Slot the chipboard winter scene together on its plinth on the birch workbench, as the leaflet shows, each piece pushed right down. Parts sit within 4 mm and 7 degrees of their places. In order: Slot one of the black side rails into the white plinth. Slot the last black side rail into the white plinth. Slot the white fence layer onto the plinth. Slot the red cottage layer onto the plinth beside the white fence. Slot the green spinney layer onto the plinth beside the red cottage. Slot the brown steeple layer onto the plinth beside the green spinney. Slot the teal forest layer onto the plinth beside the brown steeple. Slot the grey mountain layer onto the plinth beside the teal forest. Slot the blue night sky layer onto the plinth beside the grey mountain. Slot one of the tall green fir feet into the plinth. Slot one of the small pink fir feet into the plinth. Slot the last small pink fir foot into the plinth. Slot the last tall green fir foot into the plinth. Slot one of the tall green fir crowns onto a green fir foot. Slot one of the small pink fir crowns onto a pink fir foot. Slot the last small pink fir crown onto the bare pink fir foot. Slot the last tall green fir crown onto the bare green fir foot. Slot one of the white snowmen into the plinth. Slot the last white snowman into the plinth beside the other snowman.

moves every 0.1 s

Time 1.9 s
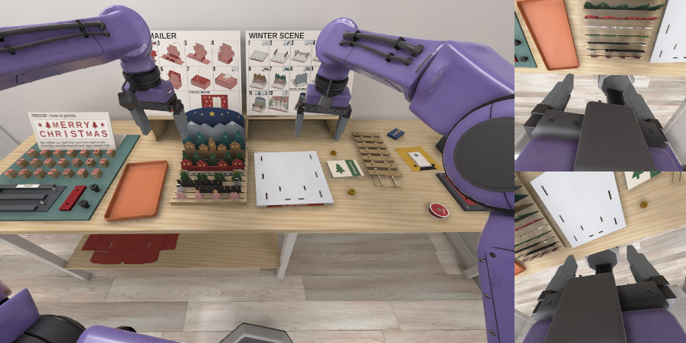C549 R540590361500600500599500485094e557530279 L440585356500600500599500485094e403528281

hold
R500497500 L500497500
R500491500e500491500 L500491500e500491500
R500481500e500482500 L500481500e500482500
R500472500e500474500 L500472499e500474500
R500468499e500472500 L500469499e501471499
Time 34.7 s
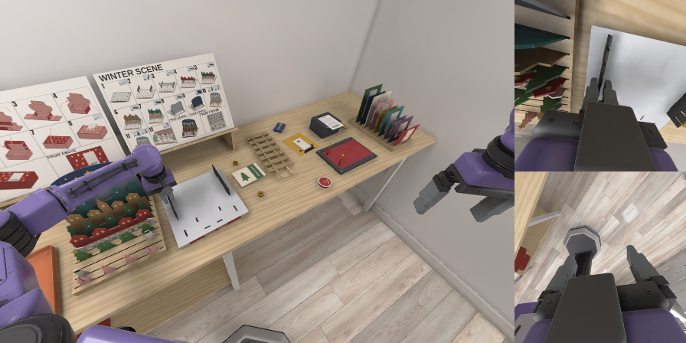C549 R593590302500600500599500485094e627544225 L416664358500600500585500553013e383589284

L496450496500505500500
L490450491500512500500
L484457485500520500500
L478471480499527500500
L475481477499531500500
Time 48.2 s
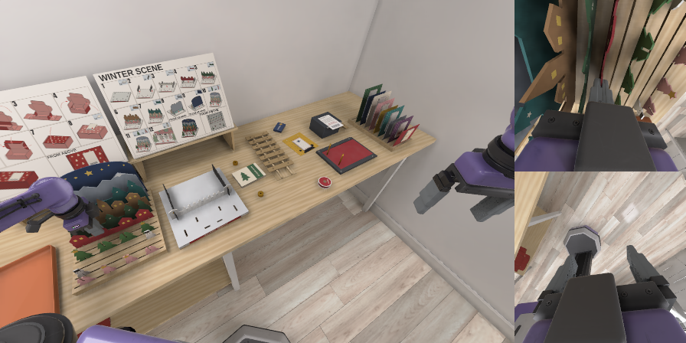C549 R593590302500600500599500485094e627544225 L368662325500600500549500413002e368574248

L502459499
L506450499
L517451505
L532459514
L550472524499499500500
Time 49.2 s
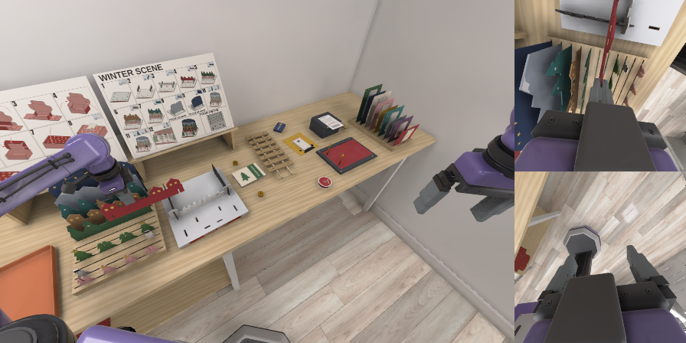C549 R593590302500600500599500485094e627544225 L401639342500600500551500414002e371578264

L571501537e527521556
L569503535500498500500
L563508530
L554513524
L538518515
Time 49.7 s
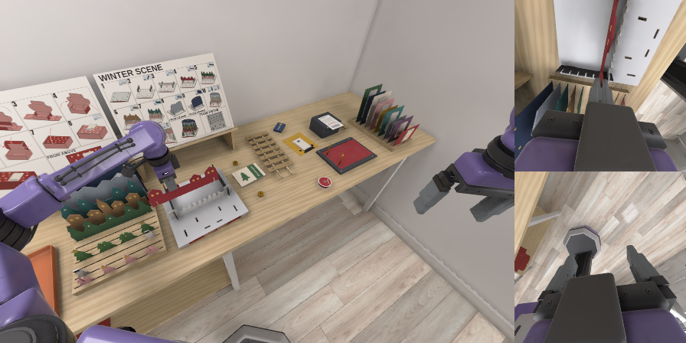C549 R593590302500600500599500485094e627544225 L430642356499600499553499415002e384586286

L524520507
L510515502
L503508500
L500502500
hold
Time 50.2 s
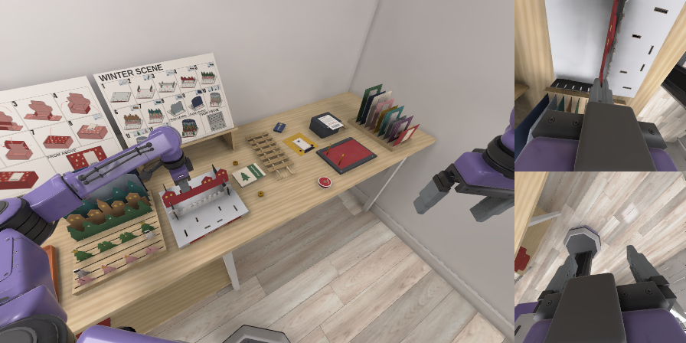C549 R593590302500600500599500485094e627544225 L436647358500600500553500415002e387588290

hold
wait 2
L499500500500499499500
L499502500
L499507500
L500512500
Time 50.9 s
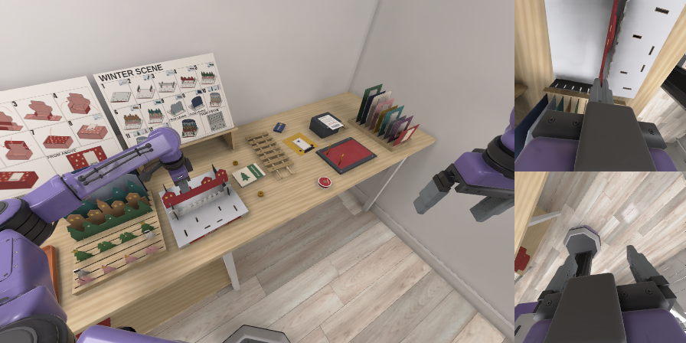C549 R593590302500600500599500485094e627544225 L436649358500600500553499415002e387588290

L500517500
L500518500e501510498
L500519500501500500500
L500518500
L500518499
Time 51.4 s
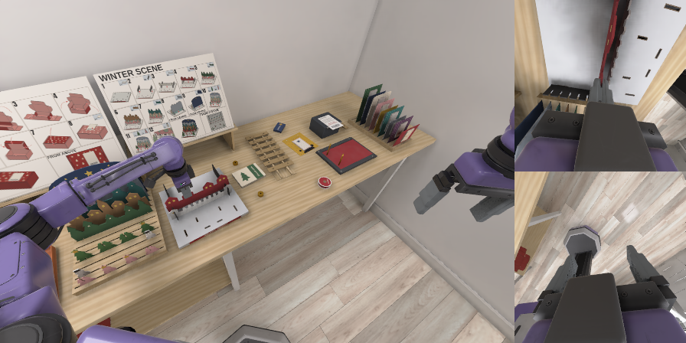C549 R593590302500600500599500485094e627544225 L436657358500600500553500415002e388592290

L500516500
L500510500
L500505500
hold
hold
hold
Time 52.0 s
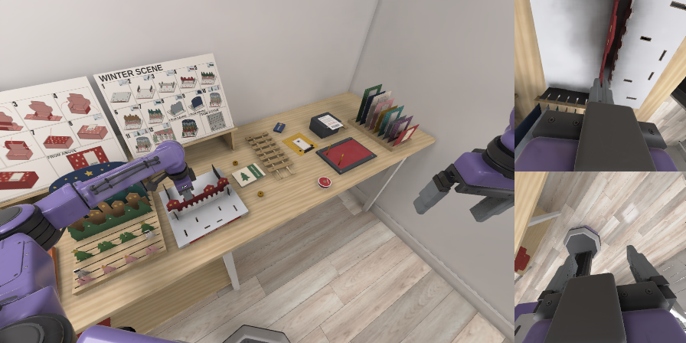C549 R593590302500600500599500485094e627544225 L436659358500600500553500415002e388593290

hold
L499502500500500500511
hold
hold
hold
hold
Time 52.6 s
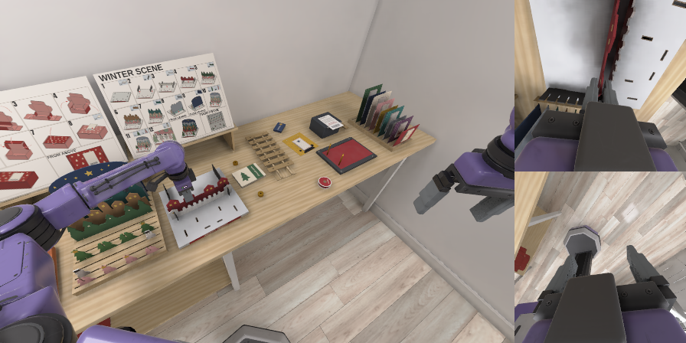C549 R593590302500600500599500485094e627544225 L436660358500600500553500415013e388593290

hold
L501489500
L500477499
L496461498
L489453495e489484492
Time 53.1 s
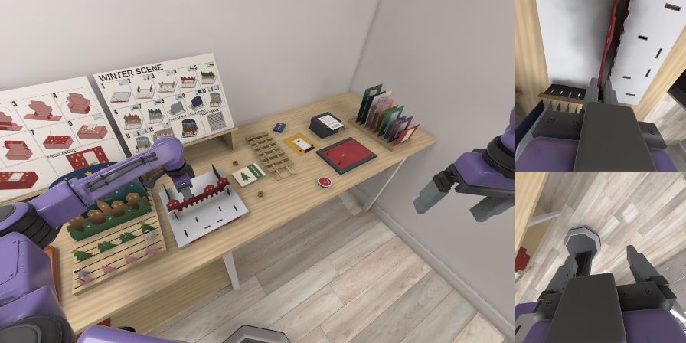C549 R593590302500600500599500485094e627544225 L436654358500600501553500415013e387590289

L474456490e483484484
L459465484499501500500e477485474
L442479478e471484462
L431490474499501500500e470484455
L425498472499501500500
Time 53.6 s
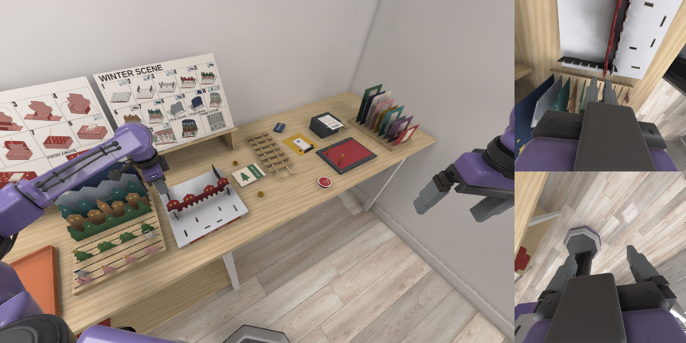C549 R593590302500600500599500485094e627544225 L418640351500600500552500415013e377583277

L425502471
L425503471500502500500
L426503471
L425503471
L427504471
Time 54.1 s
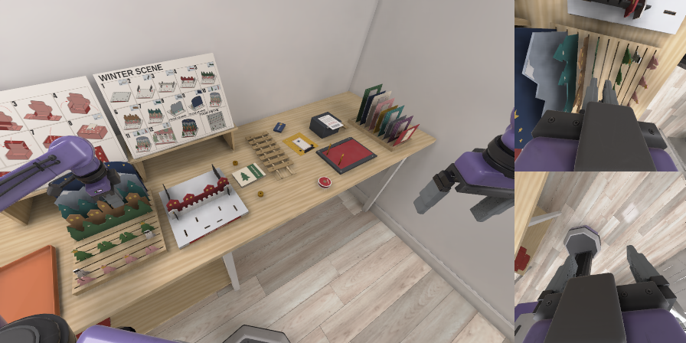C549 R593590302500600500599500485094e627544225 L385641338500600501551500414013e369576256

L432505473499501501500
L441507477e498490477
L455509483e499492487
L469510488
L483507494
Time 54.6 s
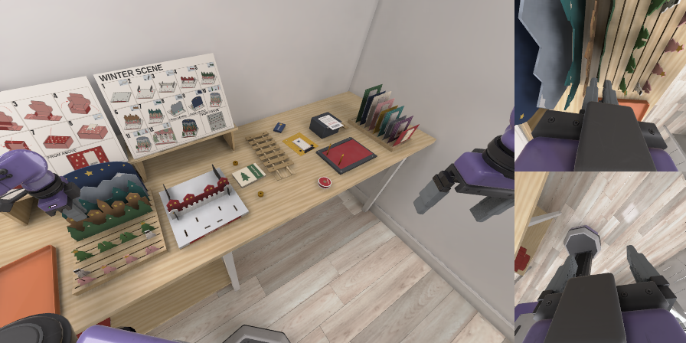C549 R593590302500600500599500485094e627544225 L363644329500600500550500413013e368572247

hold
hold
hold
L501500500
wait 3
L500506500501501499500
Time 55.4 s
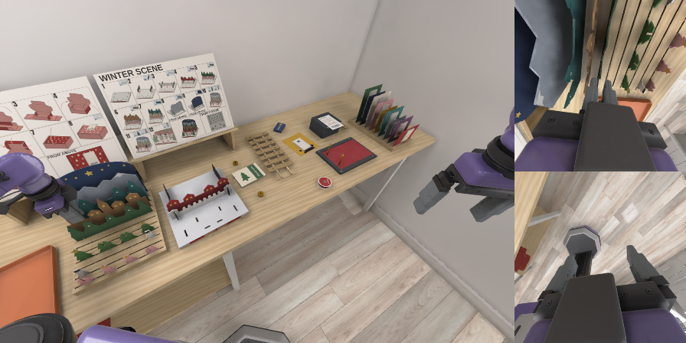C549 R593590302500600500599500485094e627544225 L360645328500600500550500413013e368572247

L501513500
L500521500
L500525500
L500524500
L500519500
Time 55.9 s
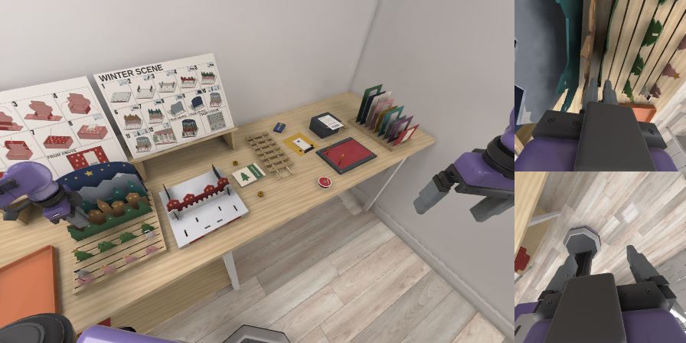C549 R593590302500600500599500485094e627544225 L360654328501600500549500413013e368573248

L500511500
hold
hold
hold
L500499500500500500487
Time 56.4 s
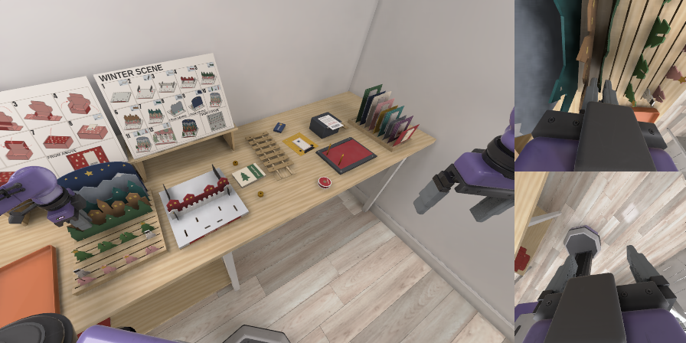C549 R593590302500600500599500485094e627544225 L360656328500600500549500413013e368574249

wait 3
L501500500
hold
hold
L500500500
L500498500
L500489500
